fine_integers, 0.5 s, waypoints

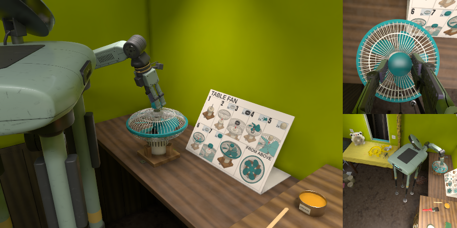R 450 -375 264, 18 -29 -94, -85 -53 0, 46. Base. Camera -662 -309 664, 92 -11 -38, -12 -99 -2
45014,-37498,26437,25747,-14177,4440,4620,0,0,0

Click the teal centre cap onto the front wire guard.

45522,-37200,25238,25696,-14232,4482,3720,-1,2,1
